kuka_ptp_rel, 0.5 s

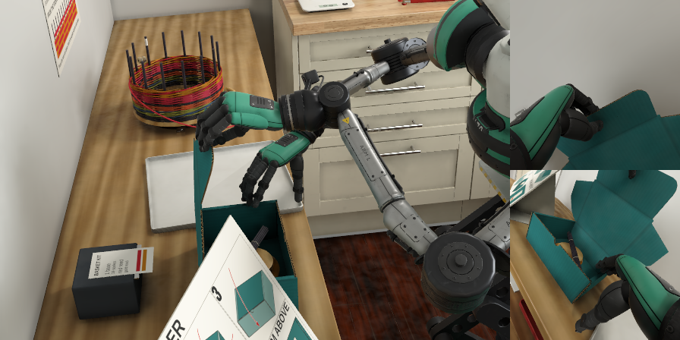R joints 42 59 -46 125 43 -44 32, 500 -101 85, 22 25 -94, 81 48 32, 96, tips 15 -12 123, 21 106 124, 4 106 126, -12 107 122, -28 104 102. L joints 70 30 -54 115 1 -73 65, 623 36 308, 71 -14 -69, -70 -2 -71, 0, tips 15 -38 124, 21 -52 125, 4 -52 124, -13 -52 122, -28 -56 110. Torso joints 205. Base. Camera 607 1091 856, -5 -86 -51, -99 9 -6

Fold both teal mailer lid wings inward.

R: PTP_REL {A1 0.09, A2 -0.01, A3 0.02, A4 -0.02, A5 0.11, A6 -0.05, A7 -0.04}
L: PTP_REL {A1 -8.93, A2 4.44, A3 -6.03, A4 6.30, A5 -23.32, A6 4.37, A7 10.43}
L: SET_thumb({thumb_x -0.7, thumb_y 1.1, thumb_z 0.0})
L: SET_ring({ring_x -0.1, ring_y 1.5, ring_z -1.4})
